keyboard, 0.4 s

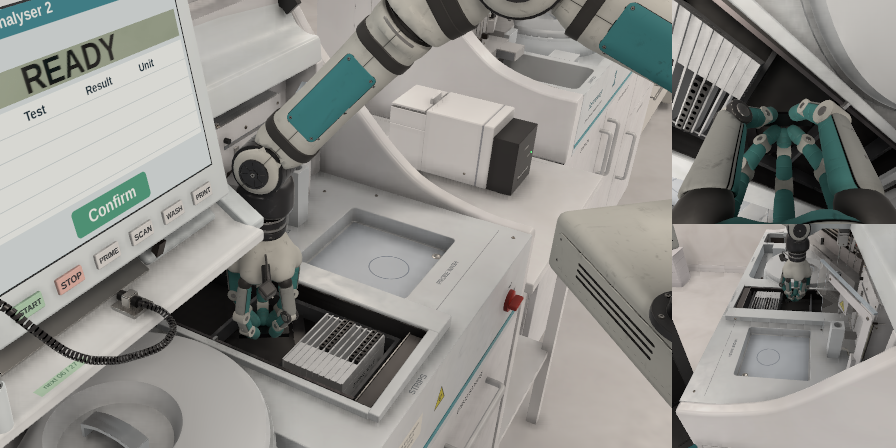R -77 740 943, -2 100 -3, -68 1 74, 13, tips 0 -26 147, 25 -11 147, 7 9 148, -4 5 148, -10 -4 148. Camera 792, 2 52 85, 100 -4 0

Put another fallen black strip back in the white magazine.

> d16 r26 w18 i1 q10 l1 x13
